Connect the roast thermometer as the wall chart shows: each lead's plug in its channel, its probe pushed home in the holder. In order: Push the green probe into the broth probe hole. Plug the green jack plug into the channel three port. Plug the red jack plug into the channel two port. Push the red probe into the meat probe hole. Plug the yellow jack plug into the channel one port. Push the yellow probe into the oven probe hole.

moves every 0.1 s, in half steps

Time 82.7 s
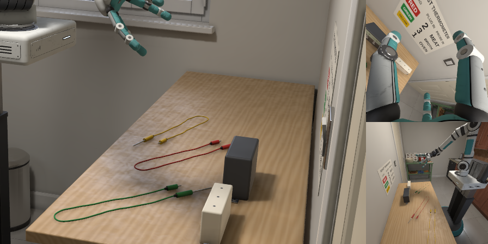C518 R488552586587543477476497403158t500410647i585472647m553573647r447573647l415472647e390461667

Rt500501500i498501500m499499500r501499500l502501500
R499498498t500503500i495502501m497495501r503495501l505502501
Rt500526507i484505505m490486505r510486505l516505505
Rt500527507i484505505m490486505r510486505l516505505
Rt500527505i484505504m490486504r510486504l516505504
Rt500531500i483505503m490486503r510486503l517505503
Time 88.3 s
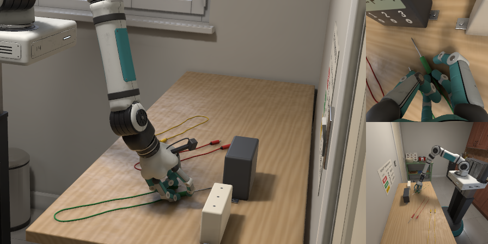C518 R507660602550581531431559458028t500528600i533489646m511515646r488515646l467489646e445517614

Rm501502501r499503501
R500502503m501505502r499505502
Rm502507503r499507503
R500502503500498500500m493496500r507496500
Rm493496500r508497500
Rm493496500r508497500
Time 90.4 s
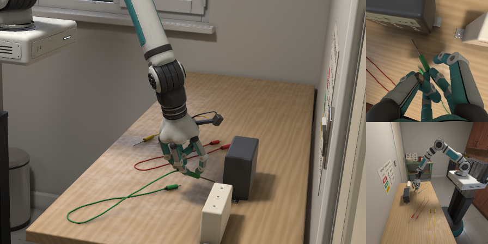C518 R512645606524596515419528449019t500528600i533489646m509509649r492509648l467489646e448502630

hold
hold
hold
R498482501494492502500
R498466501490484503500
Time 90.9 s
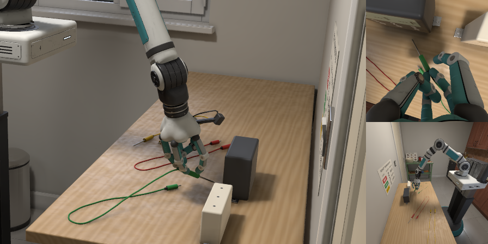C518 R512644605522597513419526447019t500528600i533489646m509509649r492509648l467489646e448501631

R502452499484476505500
R502446493481472508500
R504444489478472507500
R505446483475472507500
R507450479473474508500
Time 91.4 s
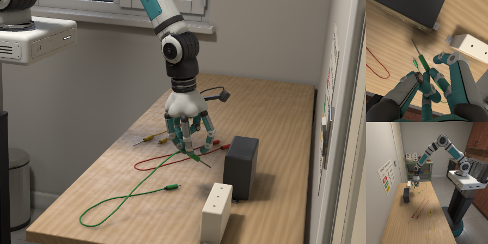C518 R513630603515599499435509425019t500529600i533489646m509509649r492509648l467489646e445492638

R508452475473474508500
R511456468473474508500
R509460467473476508500
R511462466471478508500
R513464462471478508500
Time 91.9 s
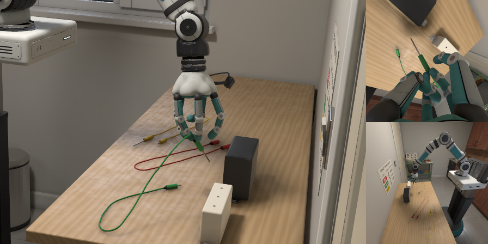C518 R516619594510597477454484413019t500528600i533489646m509509649r492509648l467489646e444488643

R514470460469478509500
R513474459469478509500
R513478459469480509500
R513480459469480509500
R513486459469478509500
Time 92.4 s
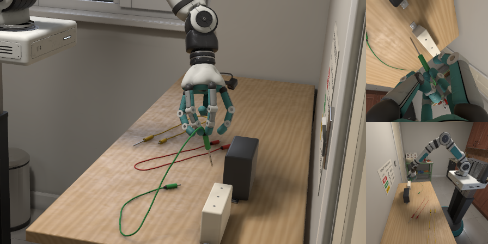C518 R520612583508589455473458413019t500528600i533489646m509509649r492509648l467489646e446490644

R513490459471478508500
R513494462471478508500
R513498464469478509500
R513502469470478511500
R512506473472476510500
